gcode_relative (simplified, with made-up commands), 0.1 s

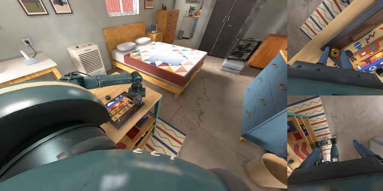R 356 -216 319, 0 0 -100, 0 -100 0, 110. L 430 385 53, 0 0 -100, -62 78 0, 36. Base. Head 39 44. Camera 93 52 573, 56 46 -69, 64 -77 0

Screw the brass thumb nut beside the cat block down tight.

T2 G91 G1 X0.0 Y0.0 Z0.0 A0.1 B0.1 C12.8 S36.0
